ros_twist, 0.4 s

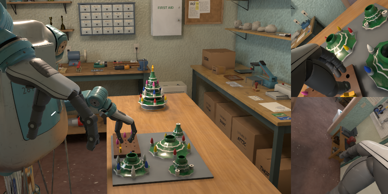R 429 -371 413, 0 0 -100, 100 0 0, 96, tips 15 -12 123, 21 106 124, 4 106 125. L 280 330 89, 0 -1 -100, -80 -60 0, 20, tips 15 -30 124, 24 -64 125, 7 -64 125. Base. Camera 707 -797 619, -28 92 -28, 96 28 -2

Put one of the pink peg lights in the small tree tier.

right_twist: {linear: {x: 0.000, y: 0.000, z: 0.000}, angular: {x: 0.00, y: 0.00, z: 0.00}}
right_gripper: {position: 0.096}
right_thumb: {thumb_x: 0.000, thumb_y: 0.000, thumb_z: 0.000}
right_index: {index_x: 0.000, index_y: 0.000, index_z: 0.000}
right_middle: {middle_x: 0.000, middle_y: 0.000, middle_z: 0.000}
left_twist: {linear: {x: -0.144, y: 0.160, z: -0.024}, angular: {x: 0.02, y: 0.02, z: 1.18}}
left_gripper: {position: 0.020}
left_thumb: {thumb_x: 0.000, thumb_y: 0.000, thumb_z: 0.000}
left_index: {index_x: 0.000, index_y: 0.000, index_z: 0.000}
left_middle: {middle_x: 0.000, middle_y: 0.000, middle_z: 0.000}
cmd_vel: {linear: {x: 0.000, y: 0.000}, angular: {z: 0.000}}
